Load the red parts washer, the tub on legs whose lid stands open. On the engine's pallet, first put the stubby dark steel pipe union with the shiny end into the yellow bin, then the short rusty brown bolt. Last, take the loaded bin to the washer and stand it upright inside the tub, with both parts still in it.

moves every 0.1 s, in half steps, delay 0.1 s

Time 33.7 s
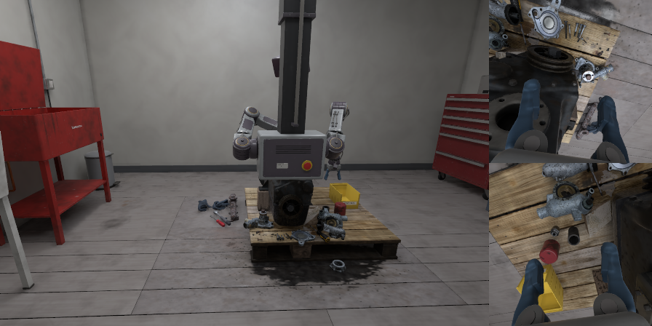C515 R639633636500600500400500495072e629523609 L559616614500600500400500495072e509532613

hold
B499498502
B497491509
B495482518
B492472528
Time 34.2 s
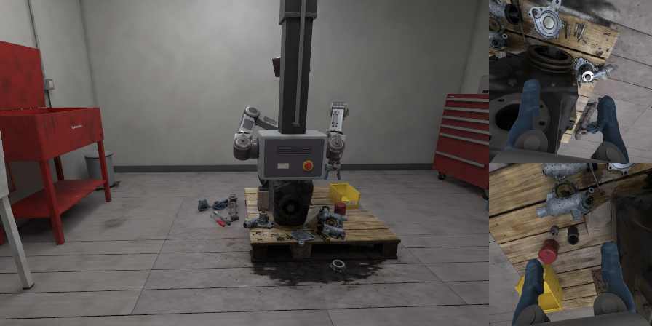C515 R639633638500600500400500492072e631523610 L560616613500600500400500492072e511532610

B490463537
B488455545
B487448551
B486443557
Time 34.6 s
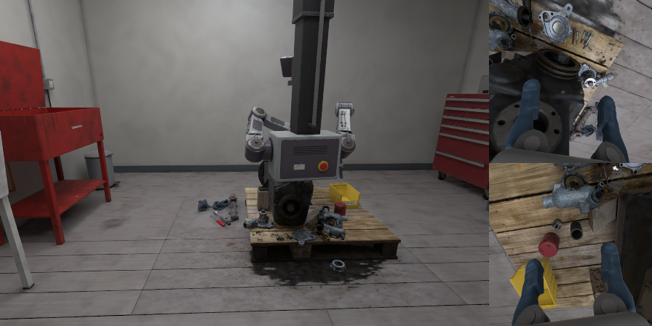C515 R648633645500600500402500478072e641523615 L573616609500600500402500478072e522532601

B485438562
B484434566
B483431569
B483431570
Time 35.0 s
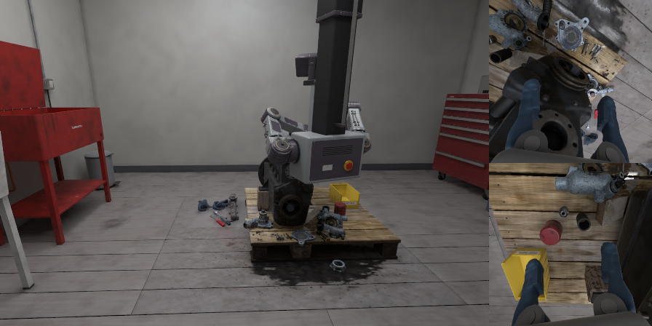C515 R655633655500600500408500462072e655523626 L588616607500600500408500462072e541532590

B483431569
B484433567
B485435565
B485440561
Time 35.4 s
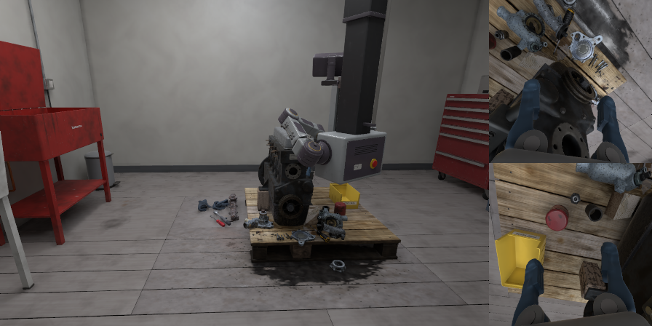C515 R662633669500600500417500444072e667523640 L605616608500600500417500444072e562532582

B486445555
B488452548
B489459541
B491468533
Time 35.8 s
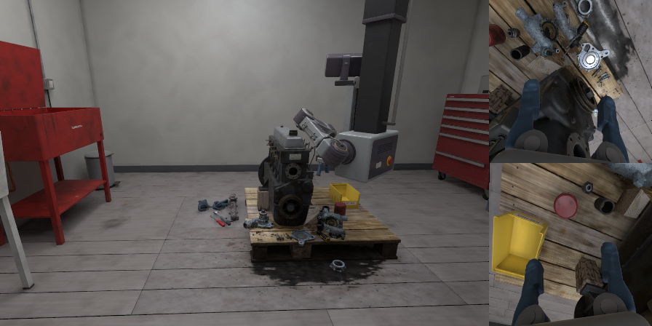C515 R665633679500600500426500433072e674523652 L617616612500600500426500433072e579532579

B493476524
B496486514
B498494506
hold
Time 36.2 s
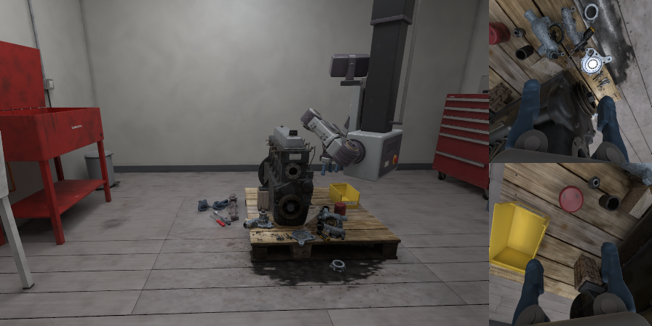C515 R665633683500600500429500429072e676523656 L622616613500600500429500429072e585532578

hold
hold
hold
hold
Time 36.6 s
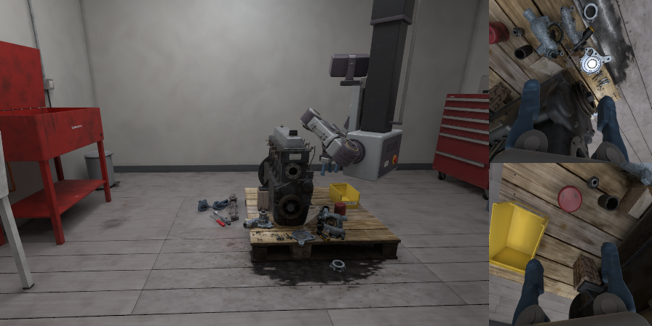C515 R665633683500600500429500429072e675523656 L621616613500600500429500429072e584532578

hold
hold
R500504500 L500504500
R500516500e500516500 L500516500e500516500
R500532500e500532500 L500532500e500532500
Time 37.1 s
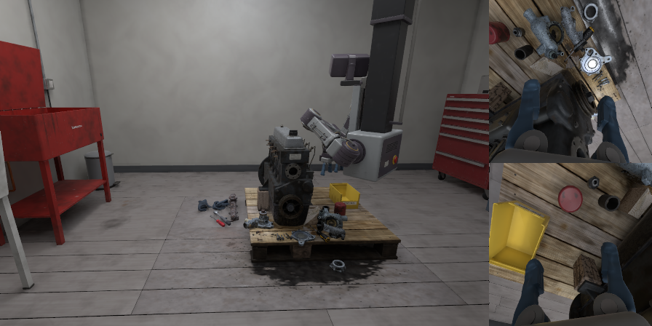C515 R665634683500600500429500429072e675524656 L621616613500600500429500429072e584533578

R500550500e498550501 L500550500e500548500
R500564500e498560505 L500562500e500558504
R500562500e498560505 L500562500e499558503
R500556500e499556503 L500556500e499556503
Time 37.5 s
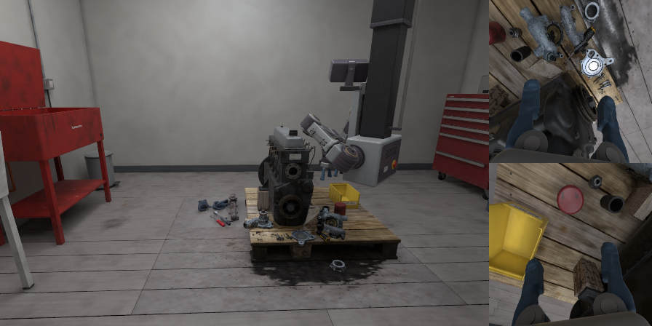C515 R665643683500600500429500429072e675533657 L621626613500600500429500429072e584542579

R500550500e500550500 L500550500e500550500
R500548500e499548498 L500550500e500550500
R500550500e500550500 L500550500e500550500
R500550500e502550499 L500550500e500550500
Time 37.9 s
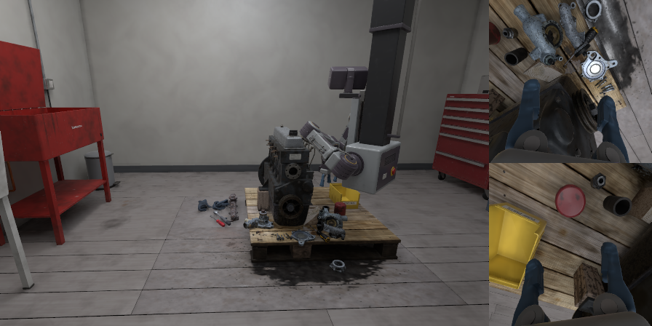C515 R665653683500600500429500429072e675542657 L621636613500600500429500429072e584551579

R500550500e502550499 L500550500e500550500
R500546500e501548497 L500546500e501548497
R500536500e503540492 L500536500e500542496
R500522500e503524492 L500520500
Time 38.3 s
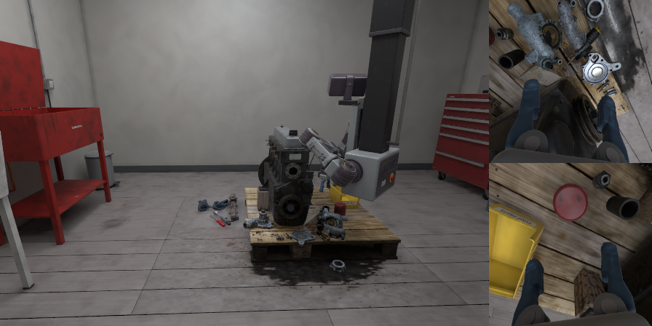C515 R665660683500600500429500429072e675550656 L621643613500600500429500429072e584559579

hold
R500502500
hold
L500502500
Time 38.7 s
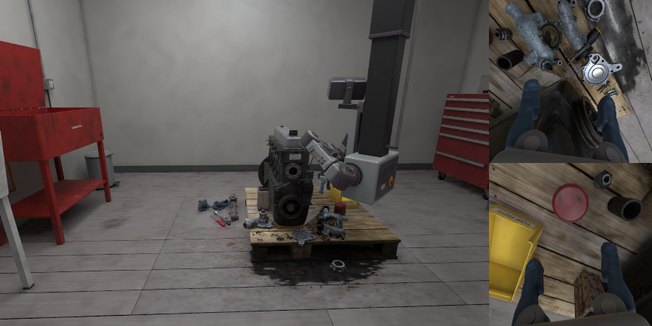C515 R665661683500600500429500429072e676551655 L621643613500600500429500429072e584560578

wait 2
R497512486500504500484 L468514485501494502500
R496524470501508502500 L432528471501486506500
R493538454501512502500 L401540458501478511500
R489544447504514503500 L385544450500474513500
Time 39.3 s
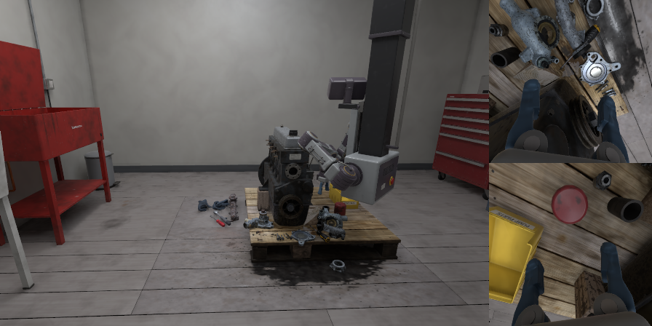C515 R665663680500600500427500431065e675552656 L615646610498600500433499426072e579561575

R490546445504514503500 L381544450500470513500
R492546444504514503500 L378546454501470515500
R492546444504514503500 L378546458501468515500
R492548444502516504500 L375546460499468516500e453530463
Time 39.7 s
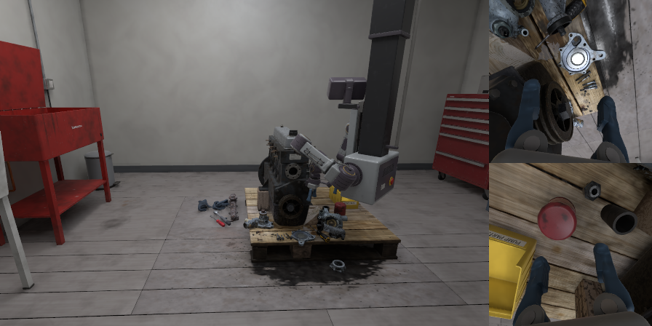C515 R663671671499600502422500437056e671557658 L595654602490600500446495416072e569564568

R491548442502514504500 L375546464497468517500e453532463
R490550445501514502500 L372546468496470515500
R491548446503514501500 L371546471496472515500
R491546451503514501500 L372546472496474515500
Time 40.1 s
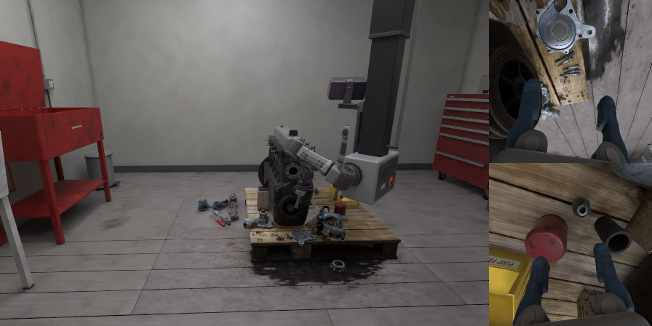C515 R662679661498600504417500444056e665564660 L574662596483598496463489408072e562570562

R492544457504512503500 L374544476497476513500
R494544461502512504500 L379542478497478513500
R495542471501512502500 L393536482498480510500
R497538481503510501500 L410530485497486508500
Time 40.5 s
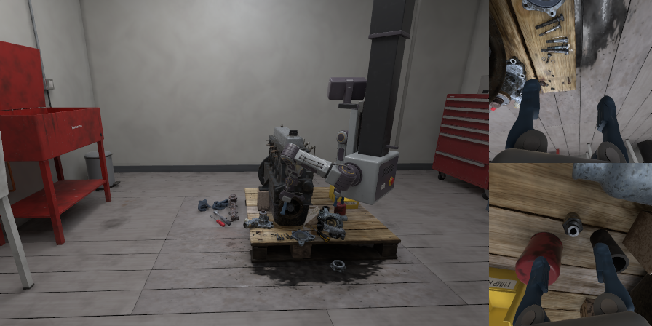C515 R660687654497600506413500451056e660573661 L553669592477597491477485404072e558575558

R498526492 L440520492498492505500
R500514496
L490502503501498502500
L499500503
